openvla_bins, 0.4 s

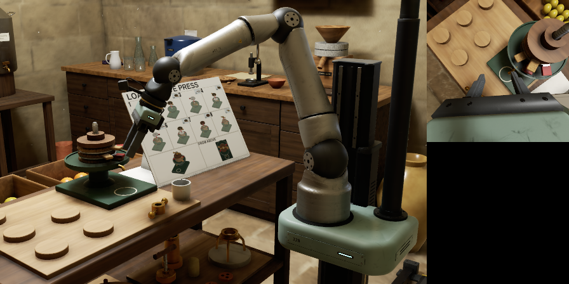R -218 17 1345, -46 88 14, -27 -29 92, 58. Base. Camera 548, -1 -96 -28

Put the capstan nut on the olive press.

160 164 106 152 54 72 136 128 128 128
